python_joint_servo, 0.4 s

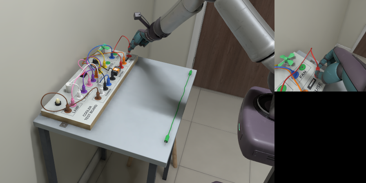R joints 9 52 -28 90 -47 -9 118, 649 -308 892, 54 16 -83, 27 -96 -1, 0, tips 15 37 124, 16 58 125, 6 45 63, -10 43 56, -22 42 51. Torso joints 670. Base. Camera 288 787 1534, 22 -76 -61, -94 -32 7
arm.servo_j([0.159, 0.902, -0.482, 1.577, -0.822, -0.157, 2.064])
arm.gripper.move(0.000)
arm.move_thumb(0.015, 0.037, 0.124)
arm.move_index(0.016, 0.058, 0.125)
arm.move_middle(0.006, 0.045, 0.063)
arm.move_ring(-0.010, 0.043, 0.056)
arm.move_little(-0.022, 0.042, 0.051)
torso.move(0.670)
base.move(0.000, 0.000, 0.000)

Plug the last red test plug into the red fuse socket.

arm.servo_j([0.144, 0.913, -0.502, 1.577, -0.819, -0.164, 2.077])
arm.move_thumb(0.018, 0.051, 0.119)
arm.move_index(0.019, 0.043, 0.119)
arm.move_little(-0.021, 0.041, 0.052)
